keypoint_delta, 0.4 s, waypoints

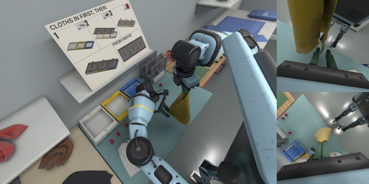R 174 441 370, 20 98 7, 36 -1 -93, 2. L 115 637 365, 62 72 -32, -45 -1 -89, 22. Base. Camera 821, -7 76 65, 100 9 0

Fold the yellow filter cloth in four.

R500500500502500496499500504 L500500500505500510495500490 B500500500
